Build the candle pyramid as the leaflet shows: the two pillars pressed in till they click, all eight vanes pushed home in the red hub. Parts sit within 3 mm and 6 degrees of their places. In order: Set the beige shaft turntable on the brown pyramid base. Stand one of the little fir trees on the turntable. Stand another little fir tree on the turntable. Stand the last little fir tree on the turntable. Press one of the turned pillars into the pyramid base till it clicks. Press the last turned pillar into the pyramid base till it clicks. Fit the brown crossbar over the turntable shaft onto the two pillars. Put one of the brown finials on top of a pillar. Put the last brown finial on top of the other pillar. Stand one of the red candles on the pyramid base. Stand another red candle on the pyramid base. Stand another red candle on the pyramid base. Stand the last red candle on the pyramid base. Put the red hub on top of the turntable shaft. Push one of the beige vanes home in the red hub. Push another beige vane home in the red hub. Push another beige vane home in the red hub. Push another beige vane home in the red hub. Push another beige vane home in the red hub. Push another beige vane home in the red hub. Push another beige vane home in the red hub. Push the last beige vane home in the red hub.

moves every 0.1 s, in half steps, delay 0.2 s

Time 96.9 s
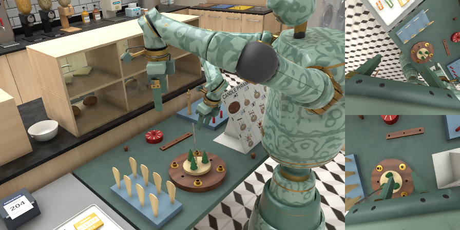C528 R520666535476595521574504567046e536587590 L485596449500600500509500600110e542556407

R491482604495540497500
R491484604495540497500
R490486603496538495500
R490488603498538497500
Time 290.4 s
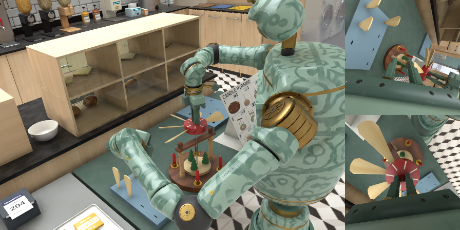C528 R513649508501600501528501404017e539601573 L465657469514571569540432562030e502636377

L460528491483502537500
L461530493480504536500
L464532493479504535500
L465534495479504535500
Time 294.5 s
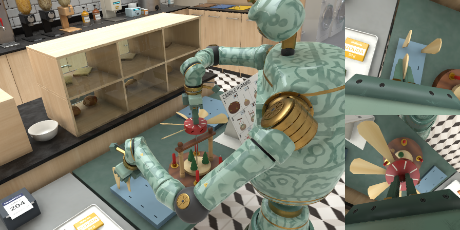C528 R513649508501600501504501400017e539603573 L443685470468587538569495572002e502643391

R500498497501530502500 L526460510524490473500
R502498499500528500500 L529462510523492471500
R501500502500528500500 L533464509525492470500
R500500500500528500500 L536464510523492468500
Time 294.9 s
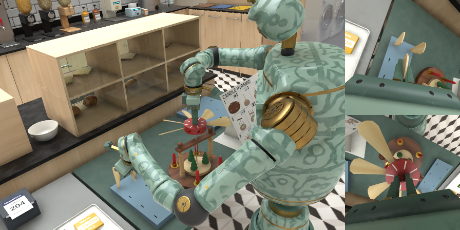C528 R512649507500600501483501401017e539604572 L447677472480584551561470573002e502642388

R502498499500528500500 L537466511521492468500
R502498499500528500500 L538468513521492468500
R500498500500526500500e500516497 L540470512521492468500
R500500500500522500500 L541470513519494467500
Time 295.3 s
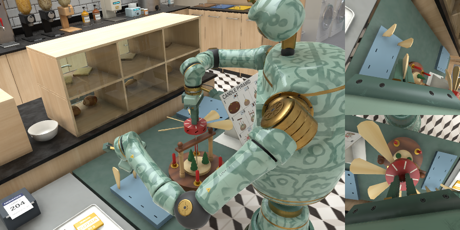C528 R512649507501600501463501407017e539606572 L454670474495578563547446570002e502641385

L542474515518496465500
R502498499500504500500 L542474515517496466500
L542476515515496465500
L544476516515496465500
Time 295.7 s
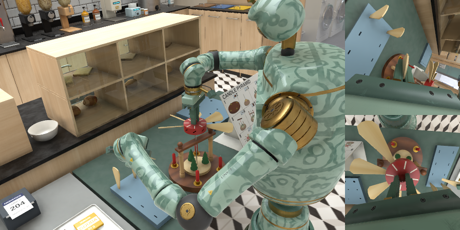C528 R512649508501600501452501412017e539609572 L463664477509568573528428563002e503642383

L543478519514498463500
R501500502 L543480519513498464500
L543482519513500464500
L545482521511500463500
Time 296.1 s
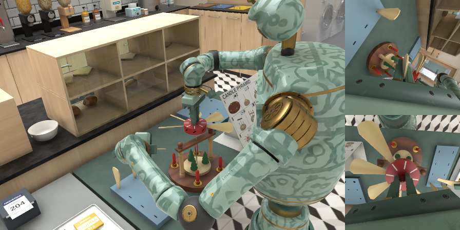C528 R512649507501600500451501413017e539609572 L472659481523556580506417556002e504643382

L543484522511502463500
L542488523510502464500
L537490521508504465500
L535490521506504469500
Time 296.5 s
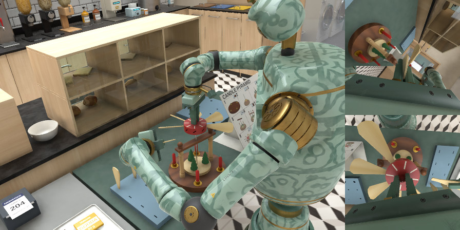C528 R512649508501600500452501413017e539609572 L481656485536541583484415549002e506645384

L529492518504502476500
L525496516505502483500
L516498510
L507498502500500497500
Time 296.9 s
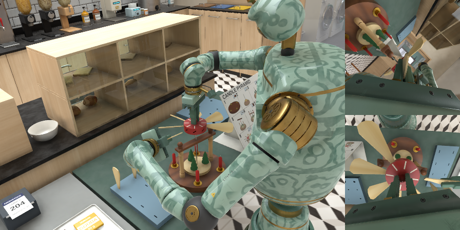C528 R512649508501600500452501413017e539609572 L488654489546529584467418546002e508648387

L502498499
hold
hold
L505500503498498501500e505508503
L511502507498496501500
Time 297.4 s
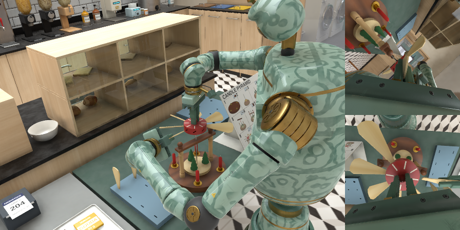C528 R512649508501600500452501413017e539609572 L489654490546528584466418546002e508649387

L513500507
L513498507
L516500510
L520500515
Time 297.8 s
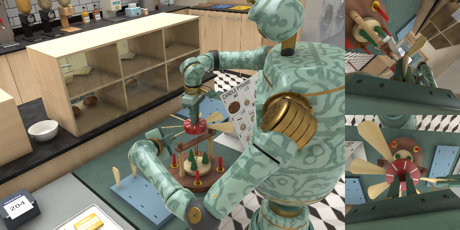C528 R512649508501600500452501413017e539609572 L490655491544529585465418546002e509650387

L524498517
L521498517
L513500510
L505500503
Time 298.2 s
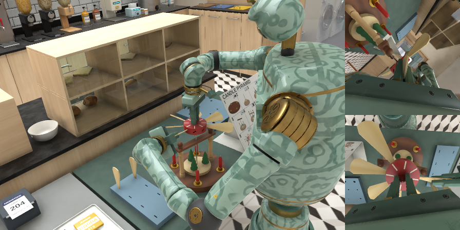C528 R512649508501600500451501413017e539609572 L494655494544529585465418546002e510651388

hold
hold
L504498502500500500528
hold
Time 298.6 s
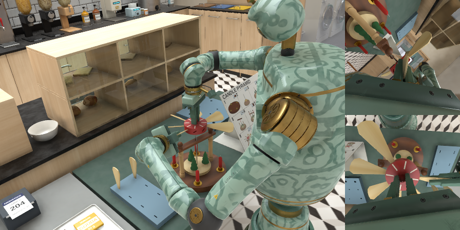C528 R513649508501600501451501413017e539608572 L495655495544529585465418546002e510652389

hold
L500500500
hold
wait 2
L498492484
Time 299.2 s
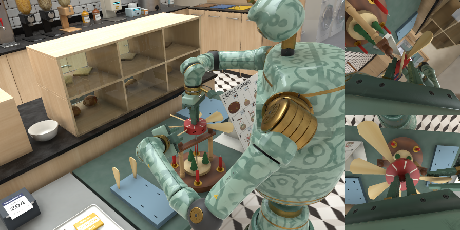C528 R512649508501600500452501413017e539609572 L496655495544529585465418546030e510652389

L493484465
L488476446
L486472437500500503500
L483476444498500514500
L482484455496498527500
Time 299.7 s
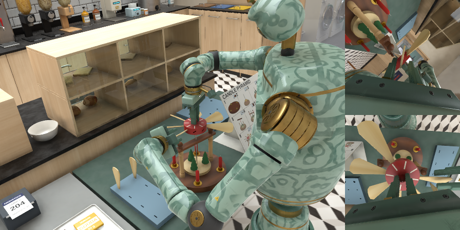C528 R512649508501600500452501413017e539609572 L494651487544529585465418546030e510649381

L477492465492498535500
L468496469492498537500
L458502480492500537500
L453512492489500537500
